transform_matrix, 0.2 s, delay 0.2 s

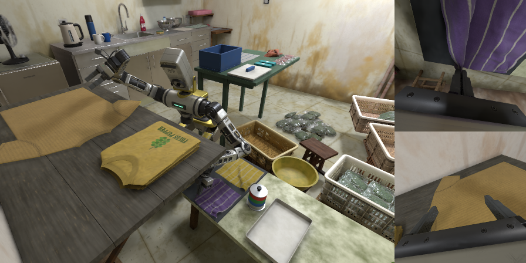R 515 -226 640, 81 -35 -46, -39 -92 1, 110. L 395 343 70, 29 -8 -96, 25 97 0, 2. Base. Camera 1018 773 1003, -68 -47 -56, -56 83 -2
right matrix: 0.429 -0.392 0.814 0.515 -0.172 -0.920 -0.352 -0.226 0.887 0.011 -0.462 0.640; gripper: 0.110
left matrix: -0.924 0.253 0.285 0.395 0.241 0.967 -0.078 0.343 -0.296 -0.003 -0.955 0.070; gripper: 0.002
base: 0.000 0.000 0.000

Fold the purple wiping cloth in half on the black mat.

right matrix: 0.429 -0.392 0.814 0.514 -0.172 -0.920 -0.352 -0.226 0.886 0.011 -0.463 0.641
left matrix: -0.924 0.252 0.287 0.417 0.240 0.968 -0.076 0.420 -0.297 -0.001 -0.955 0.069; gripper: 0.005
